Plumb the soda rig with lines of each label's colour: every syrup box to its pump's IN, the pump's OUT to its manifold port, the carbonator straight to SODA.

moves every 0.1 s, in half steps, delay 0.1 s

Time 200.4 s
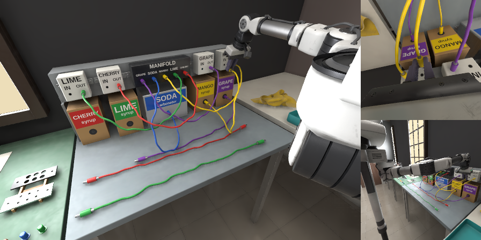C532 R562562472482591538409500458014e601522368

hold
hold
hold
hold
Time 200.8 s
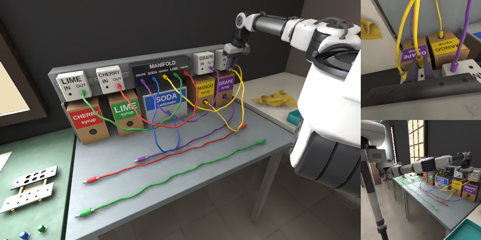C532 R562562472486594530409500458014e597519370

hold
hold
R503490517
R504482529
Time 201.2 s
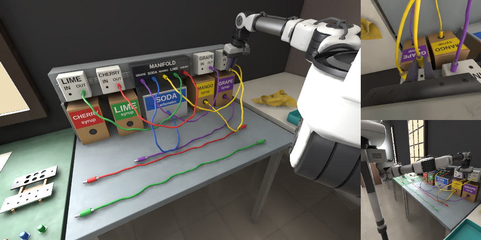C532 R562562472486594530409500458014e597519370

R499484533
R492494529
R489498527
R489500524
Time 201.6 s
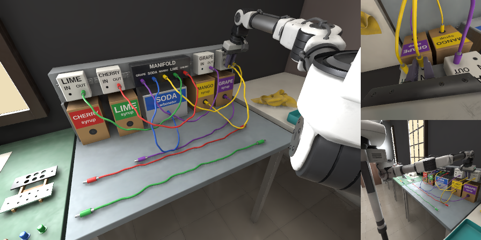C532 R561559478486594530409500458014e589519374

hold
hold
R497502505
hold
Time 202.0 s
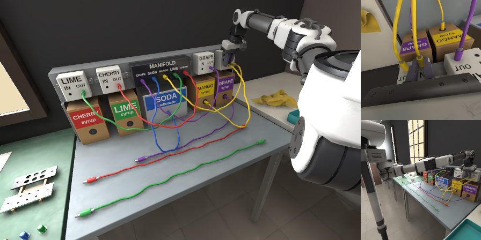C532 R561559480486594530409500458014e584520376

hold
hold
R492502519
R486502531500500500500
R487500533497500498500
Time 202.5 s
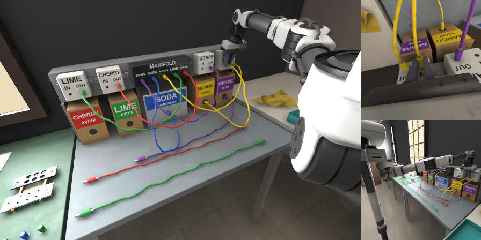C532 R560559481486595529409500458014e582520376

R486498527498500496500
R490496522501502498500
hold
hold
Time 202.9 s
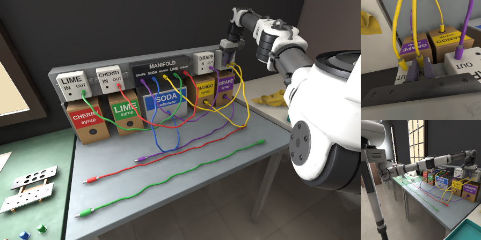C532 R560559482489597522409499458015e566520380

R491496520509500501500
hold
hold
hold
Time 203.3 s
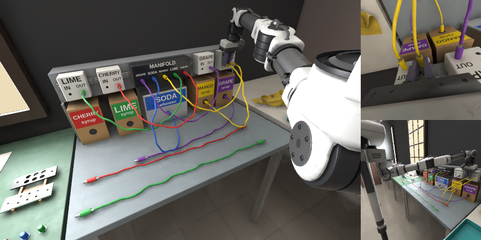C532 R560559482489597522409499458014e565520381

R495498514512502503500
R499502504517502504500
R501502498515500506500
hold
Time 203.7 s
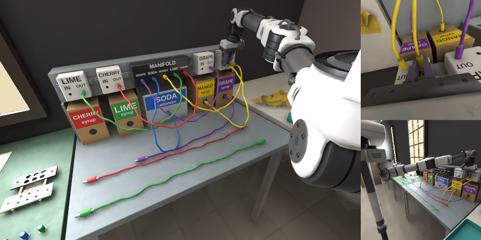C532 R560559482488596526409500458014e575520379

hold
hold
hold
hold
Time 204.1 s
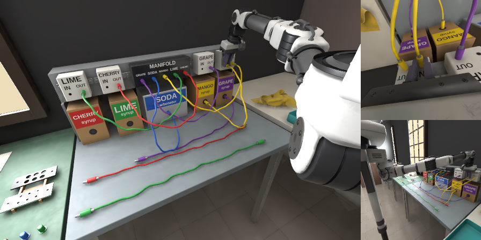C532 R560560482487595529409500458014e581520377

R501500498502500501514
hold
hold
hold
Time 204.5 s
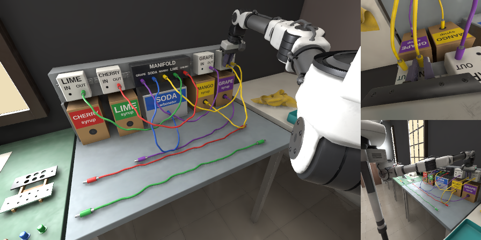C532 R560560482486594530409500458014e581520377

hold
hold
hold
hold
R506472477500498500500
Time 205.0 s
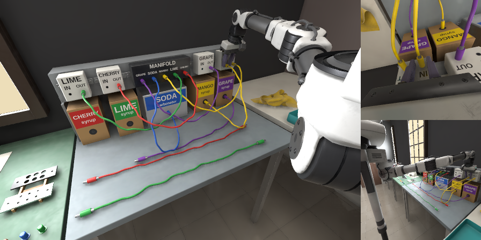C532 R560560482486594530409500458028e582520377

R507446454500494500500e556466471
R490444426500478500500e578466456
R462468406500460500500e580480453
R437494394500448500500e576500455
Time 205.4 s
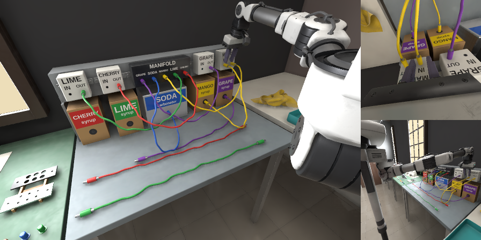C532 R561553476485594530410500456028e592515372

R425504386501442503500e567506459
R419512381501440503500e555516465
R419518381501442503500e544520472
R418524383499446502500e534526479
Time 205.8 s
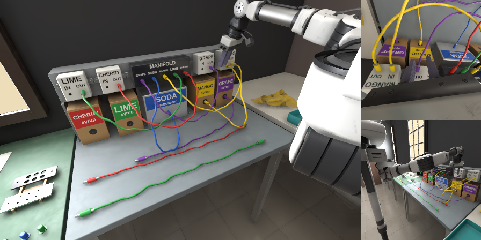C532 R548551454475594524432501427028e606516363

R419526384498448503500e525524485
R421530385498450503500e518526491
R421536385498454503500e515526493
R422540387499458502500e507530500
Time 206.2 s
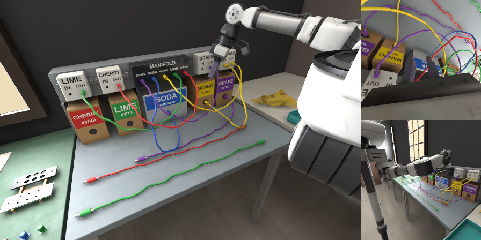C532 R530556428467593512467501406028e612521359

R424542388499462502500e502530504
R423546389501464503500e497528508
R425550390498468503500e488526514
R426552392498472503500e483526518
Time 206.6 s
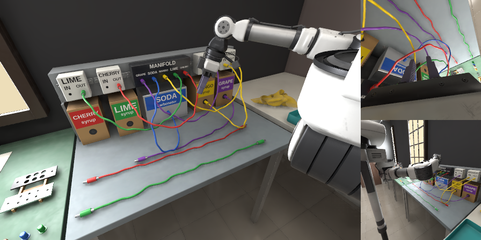C532 R515565406464593503493501400028e612526360

R427554394499474502500e477526523
R428558395501476503500e470524526
R430560397499480502500e468526529
R432564398499482502500e459524532
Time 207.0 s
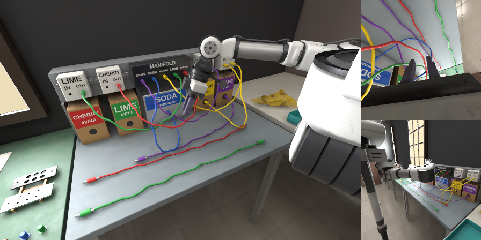C532 R500576384462593496512500401028e608531364

R430566401499484502500e450528538
R426570410499488502500
R419570420499490504500
R411578442501492503500e406536545
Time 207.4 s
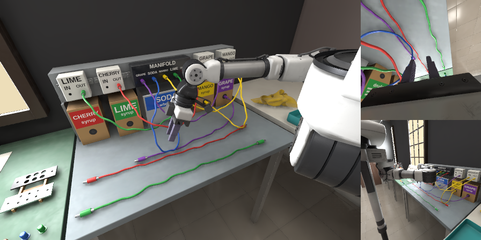C532 R485589364462592491522500402028e597536371

R405574469499494502500e397536541
R404564509499496502500e401536532
R410548547e415530522
R424526583e432518514
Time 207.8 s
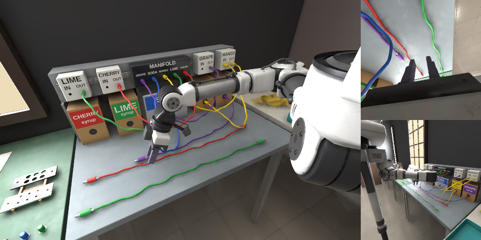C532 R467604357461592489527500404028e577544379

R442510599e453510509
R468500572e478502504
hold
hold
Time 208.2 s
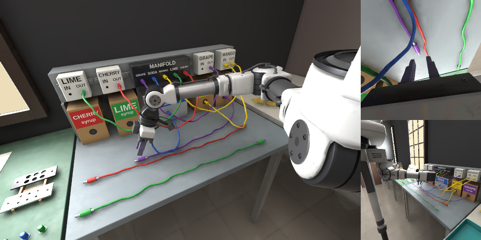C532 R454608373461591489527500404028e567546381

hold
hold
hold
hold
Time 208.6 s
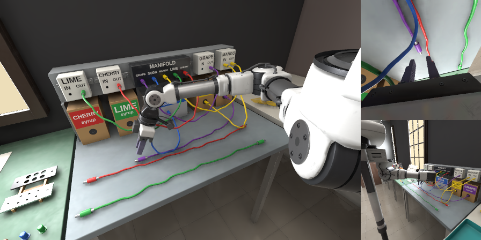C532 R454608373461591489527500404028e567546381

hold
hold
hold
hold
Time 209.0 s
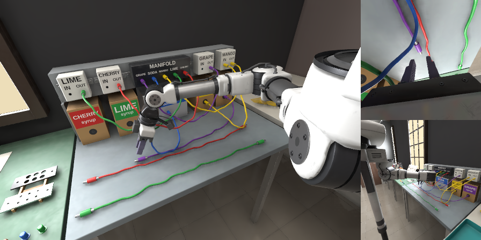C532 R454608373461591489527500404028e567546381

hold
hold
R501522503492492519497
R501542503486486539500
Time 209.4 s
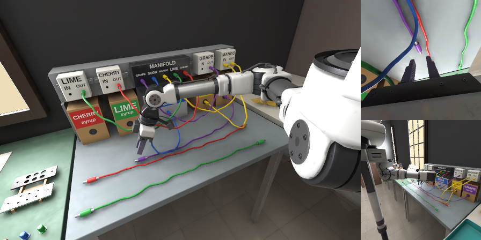C532 R454608373461591489527500404028e567546381

R501552506486486541500
R501548503491490530497
R500544500494494515500
R500538500497498508476e506530487
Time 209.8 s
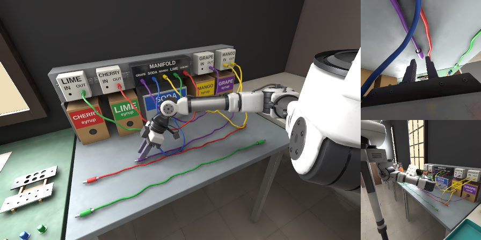C532 R455616374442579478535500406024e577564375

R500522500
hold
R502512501499500497500
hold
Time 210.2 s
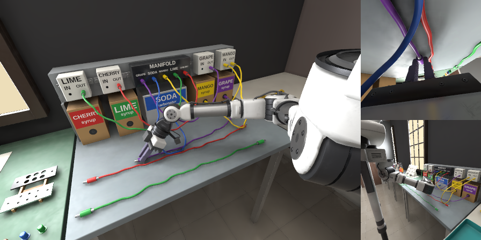C532 R455620374439576477536501407014e578567374

hold
hold
R502512501499500497510
R502512501499500497505
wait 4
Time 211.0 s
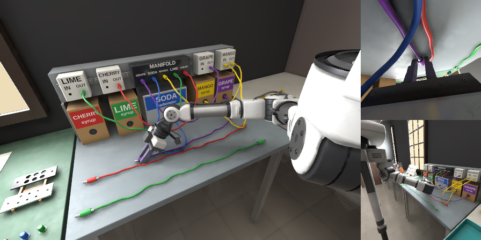C532 R455621374440576477536500407019e578568374

hold
hold
R500504500498500499481
hold
hold
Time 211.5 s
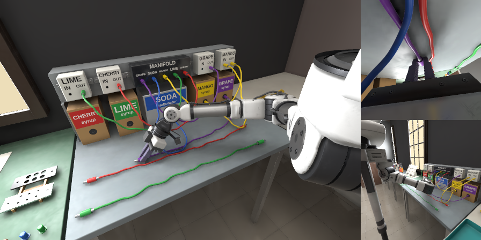C532 R455621374440576477536500407015e578568374

R499504497
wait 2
R508482484
R520462467
R537460445e544478492
R551478428500500500500e557484483
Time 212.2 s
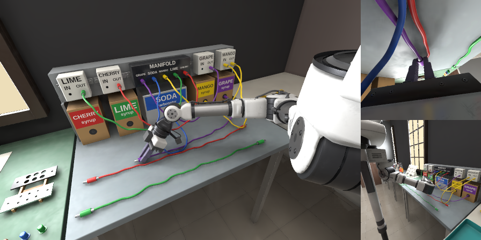C532 R457618371440577476536500407014e580566373

R562490419500502500500e566490475
R567488423500504500500
R572474440500508500500
R576458467500512500500
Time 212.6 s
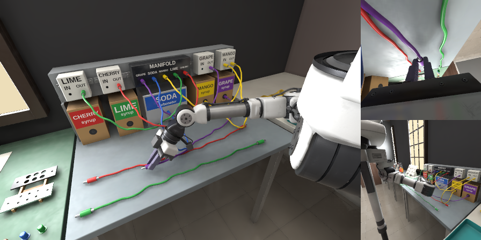C532 R468614357440577478535500406014e593564369

R580442504498520499500
R580432532498526499500
R582424551498532499500e582448440
R581424558500534500500e576446435
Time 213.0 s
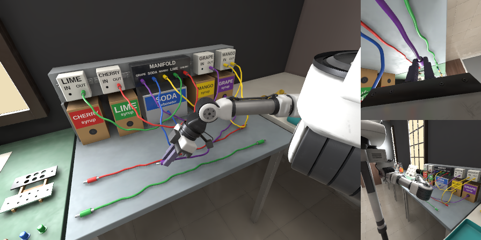C532 R484603355437576486522500402014e610558359

R581424565500536500500
R581426570500540500500
R583426574500542500500
R583426576501544498500e546456437
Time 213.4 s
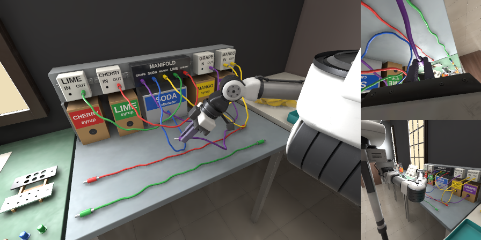C532 R500588368436576502497500400014e625548345

R580432589500550500500e533452448
R577438601500554500500e524452461
R574442611500558500500e514454476
R570446618501558498500e505450493
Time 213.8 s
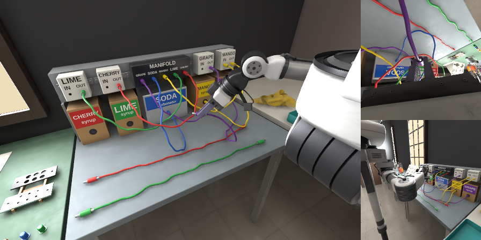C532 R517573385440577523463499407014e633539334

R555456629501556498500e488448521
R539468638503552499500e476458542
R528478640503546499500e463464557
R522482638501544498500e455470566
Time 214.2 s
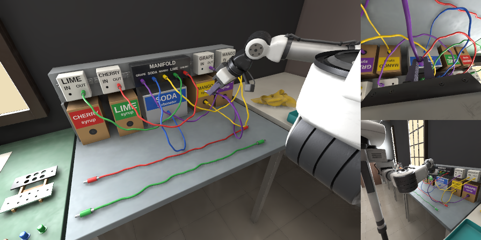C532 R529564410453577544431500428014e631530337

R515484634500540500500e448472569
R511488629502536501500e444480568
R505494617503528499500e446488562
R496502601501520498500e445496559
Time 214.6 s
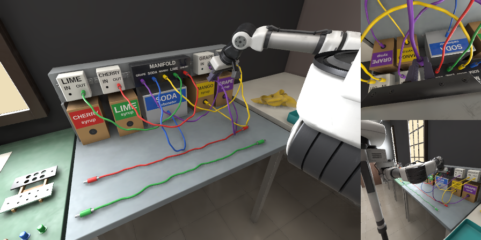C532 R532561434466577554415499447014e622525350

R487508583501512498500e451504551
R482512565e457504541
R485510536
hold
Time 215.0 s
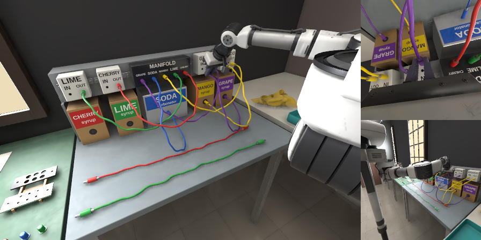C532 R531561455474577558409500459014e612525360

R497502501
hold
R500502500
hold
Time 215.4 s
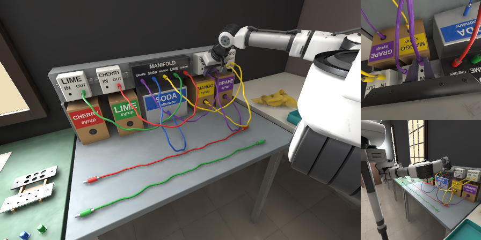C532 R530562457474577559409500459014e610525361

hold
hold
R501488516
R502478528
R497480532
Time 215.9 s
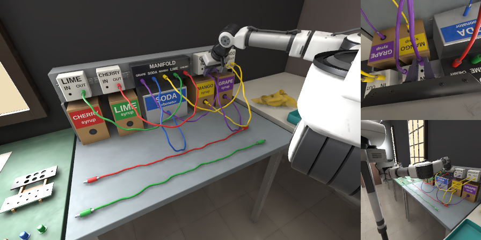C532 R530561458473577559409500459014e610525361

R492492529
R488500525
R491500523
R493500514
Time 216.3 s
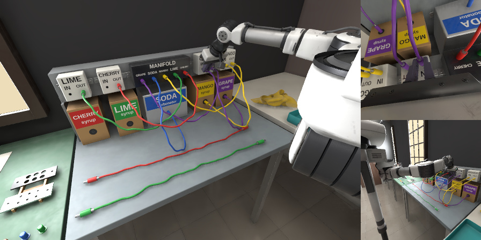C532 R529559464473577558409500458014e606525365

hold
hold
hold
R495502511
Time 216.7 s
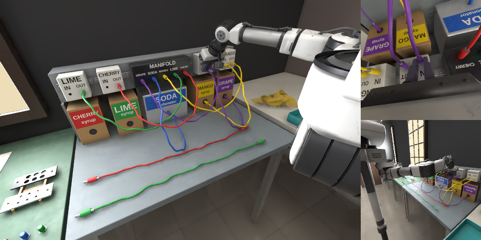C532 R529559465474577558409500459014e604525366

R491502520
R488504525e482502512
R487506530e477496516
R488504528498500499500
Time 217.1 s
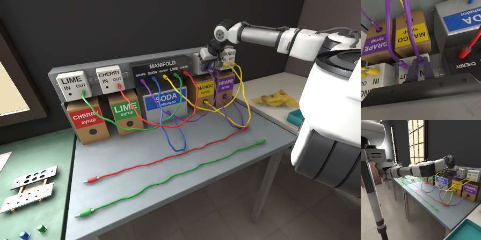C532 R528559467474578557409500458014e603525367

R489500524495500497500
hold
hold
hold
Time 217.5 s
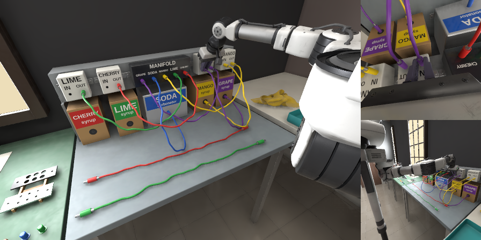C532 R528559467476581553409500458015e599523369

R495500511511500505500
R500500500514500507500
R501500496513500506500
hold
hold
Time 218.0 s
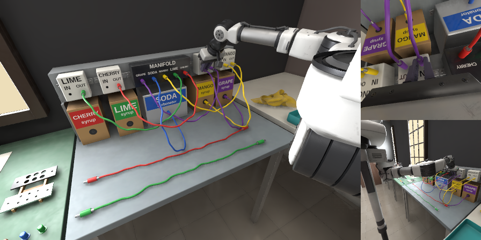C532 R528559467474578557409500458014e603524367

R499498497502500501514
hold
hold
hold
hold
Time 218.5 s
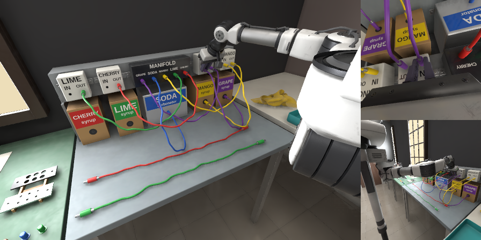C532 R528559467474577558409500458021e603524367

hold
hold
hold
R506474480
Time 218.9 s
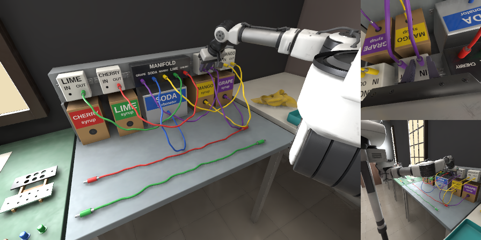C532 R528559467473577558409500458028e603524366

R506450456500496500500
R485448429498486499500e529470471
R456468412497478498500e518476481
R431490402495470497500e510488490
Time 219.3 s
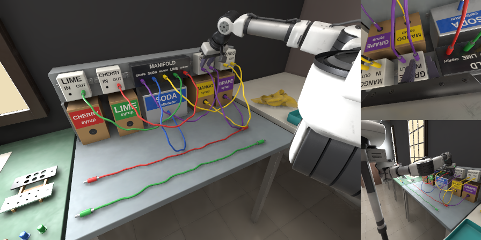C532 R527551456470577556412500453028e607521363

R417500395495466497500e502494497
R412506391492462497500e495498504
R411508389493462495500e490498508
R410512390495462497500e484502513
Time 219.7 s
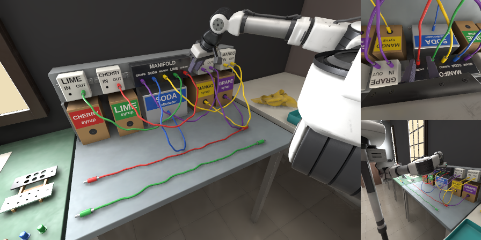C532 R510551435460580545425500434028e609519362

R410516390495462497500e478506519
R412518391493462495500e469506525
R414522393495462494500e465504527
R412528394496462495500e458504529
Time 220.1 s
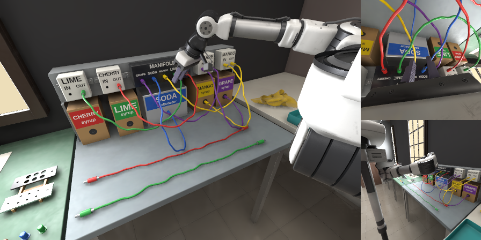C532 R492554413453583531445500417028e604519365

R414534395496464495500e451506532
R413540400496464495500e439508536
R412544406497462493500e430512539
R407550412499462494500e419518541
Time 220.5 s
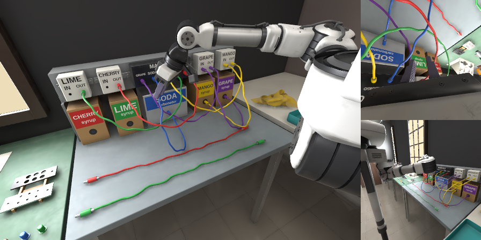C532 R475561393450585517468500405028e594520371

R405556419499464494500e410522540
R404562425499464494500e405524537
R406566429499464494500e396528531
R405570433499466494500e391530525
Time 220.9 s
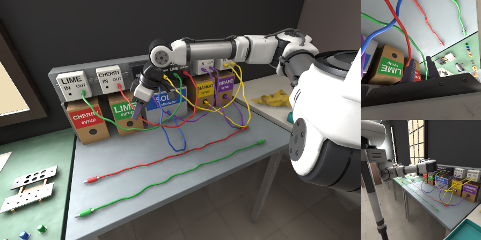C532 R456573376451587504493500400028e576524379

R405572437499466494500e386538519
R405574440501466496500e384538510
R407576441501466496500
R406578443502466494500
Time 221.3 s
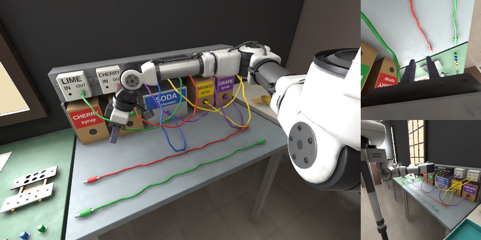C532 R436588363455589492517500402028e553531383

R405576445502466494500e382546485
R406578443503466495500e383540476
R414572449502470497500e397540471
R443548466501480498500e431528477
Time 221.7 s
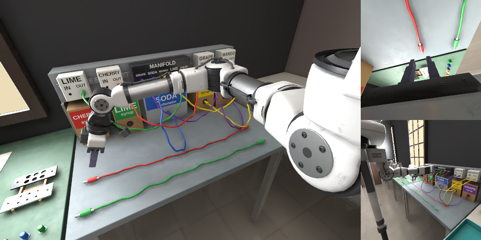C532 R419602353462591484538500407028e530540380

Re475512490
R499500502
hold
hold
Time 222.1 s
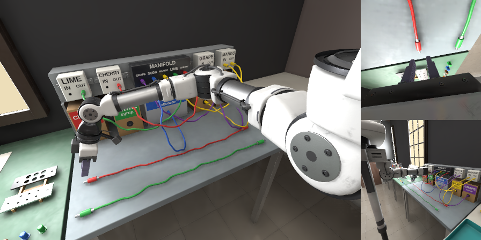C532 R412608349464591481546500411028e521544377

hold
hold
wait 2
R503522502492508519500
R507542505482516536500
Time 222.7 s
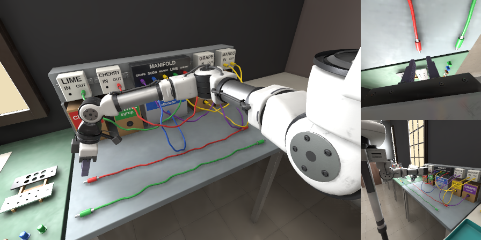C532 R412608349464591481546500411028e521544377

R510554507481516538500
R507546505487512530500e560566500
R504542501493506517500e531540497
R502536501497502508472
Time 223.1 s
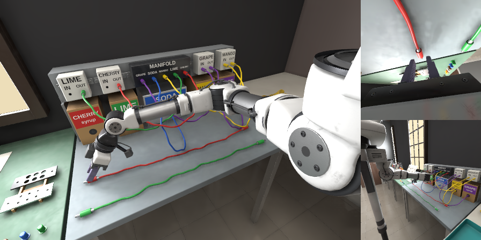C532 R414615350444580477538500407028e535558379

R502522501
R500510500
hold
hold
